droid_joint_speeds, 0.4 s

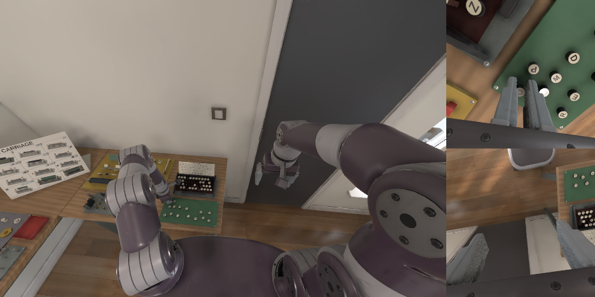R joints -11 -5 6 124 0 55 11, 322 -138 442, 0 0 -100, 0 100 0, 94. L joints 28 61 31 77 1 10 87, 393 364 26, 0 -1 -100, -90 -44 0, 14. Torso joints 862. Base. Camera 21 9 929, 67 6 -74, 9 -100 0

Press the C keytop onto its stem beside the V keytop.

[0.00, 0.01, 0.00, -0.01, 0.00, 0.00, 0.00, 0.00, -0.18, -0.10, -0.02, 0.02, -0.05, 0.11, -1.42, 0.89, 0.000, 0.000, 0.000, 0.000]
